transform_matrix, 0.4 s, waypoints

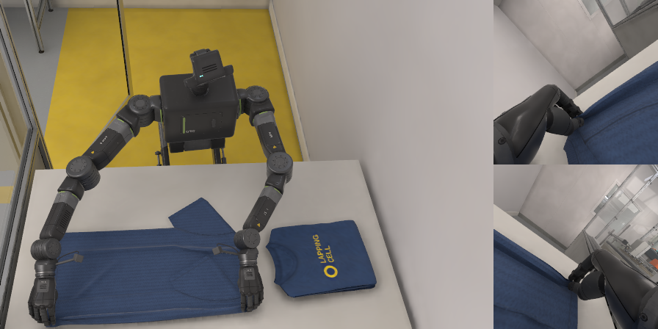R 761 -569 829, 44 -5 -90, 89 -8 44, 1, tips 15 37 125, 21 52 126, 6 53 127, -13 47 121, -27 49 109. L 818 44 829, 44 -4 -90, -90 8 -44, 0, tips 16 -36 125, 21 -51 126, 4 -53 126, -13 -47 122, -28 -49 109. Base. Camera 1558 -227 2465, -62 19 -76, 20 98 8
right matrix: 0.096 0.894 0.437 0.761 0.995 -0.084 -0.045 -0.569 -0.003 0.440 -0.898 0.829; gripper: 0.001; thumb: 0.015 0.037 0.125; index: 0.021 0.052 0.126; middle: 0.006 0.053 0.127; ring: -0.013 0.047 0.121; little: -0.027 0.049 0.109
left matrix: -0.095 -0.895 0.436 0.818 -0.995 0.084 -0.044 0.044 0.002 -0.438 -0.899 0.829; gripper: 0.000; thumb: 0.016 -0.036 0.125; index: 0.021 -0.051 0.126; middle: 0.004 -0.053 0.126; ring: -0.013 -0.047 0.122; little: -0.028 -0.049 0.109
base: 0.000 0.000 0.000

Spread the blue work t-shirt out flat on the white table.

right matrix: 0.091 0.900 0.427 0.761 0.996 -0.083 -0.038 -0.569 0.001 0.429 -0.903 0.829; gripper: 0.023; thumb: 0.015 0.024 0.124; index: 0.021 0.068 0.126; middle: 0.004 0.068 0.125; ring: -0.013 0.067 0.122; little: -0.029 0.070 0.110
left matrix: -0.094 -0.899 0.429 0.818 -0.996 0.085 -0.040 0.044 -0.001 -0.430 -0.903 0.831; gripper: 0.022; thumb: 0.015 -0.025 0.124; index: 0.021 -0.068 0.126; middle: 0.004 -0.069 0.126; ring: -0.014 -0.072 0.123; little: -0.029 -0.072 0.110
